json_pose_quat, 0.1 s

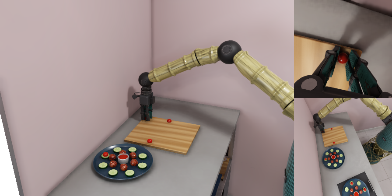R 921 -446 833, -1 0 -100, -10 -99 0, 24. Base. Camera 384 1049 1659, 31 -86 -41, -94 -33 -1
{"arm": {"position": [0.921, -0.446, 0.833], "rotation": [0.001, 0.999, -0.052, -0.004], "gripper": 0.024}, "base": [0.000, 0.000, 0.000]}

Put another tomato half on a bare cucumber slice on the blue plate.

{"arm": {"position": [0.921, -0.446, 0.840], "gripper": 0.022}}
